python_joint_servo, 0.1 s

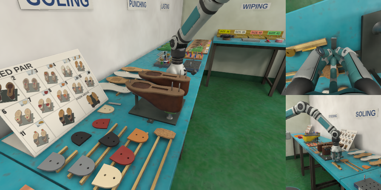R joints 46 62 71 0 47 -68, 512 -470 819, 0 0 -100, 93 37 0, 9, tips 0 -11 146, 10 -3 145, 6 9 148, -8 12 144, -9 -2 148. Torso joints 719. Base. Camera 356 332 1209, 36 -80 -48, -92 -40 -1
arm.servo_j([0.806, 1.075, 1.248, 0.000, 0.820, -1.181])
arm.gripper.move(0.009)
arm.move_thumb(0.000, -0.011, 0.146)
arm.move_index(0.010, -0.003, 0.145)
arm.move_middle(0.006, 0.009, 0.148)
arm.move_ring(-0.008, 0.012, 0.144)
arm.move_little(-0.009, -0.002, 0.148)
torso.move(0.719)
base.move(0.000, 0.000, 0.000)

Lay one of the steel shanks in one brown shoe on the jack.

arm.servo_j([0.806, 1.070, 1.250, 0.000, 0.823, -1.181])
arm.gripper.move(0.000)
arm.move_thumb(0.000, -0.008, 0.145)
arm.move_index(0.007, -0.002, 0.143)
arm.move_middle(0.001, 0.001, 0.143)
arm.move_little(0.000, 0.000, 0.143)
